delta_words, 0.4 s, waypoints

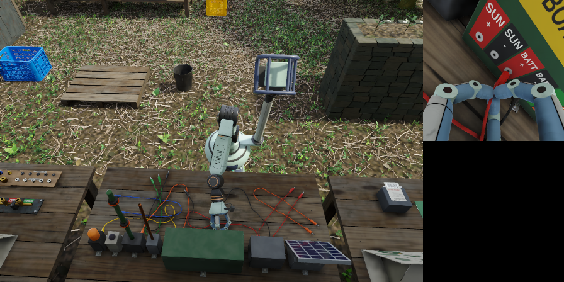R 43 1323 597, 9 57 -82, -95 -20 -24, 3, tips 0 -8 133, 9 5 133, -8 5 134. Base. Camera 1359, 0 74 67, 100 0 0

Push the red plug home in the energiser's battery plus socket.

R left 2 up 2 near 18 tipaway 0 close 2t500513489i482490485m518489483 B500500500
